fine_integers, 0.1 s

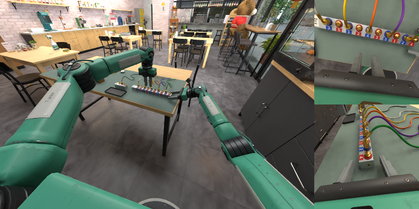R 793 89 23, 11 92 -38, 99 -12 -1, 64. L 762 256 107, 1 0 -100, -11 -99 0, 24. Camera 139 23 475, 74 20 -64, 26 -97 0
79263,8918,2258,-15975,-14040,-10684,6443,76224,25641,10690,-31365,1759,-185,2365

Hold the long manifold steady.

79322,9296,2122,-15984,-14041,-10668,2443,76222,25650,10693,-31366,1756,-183,2365
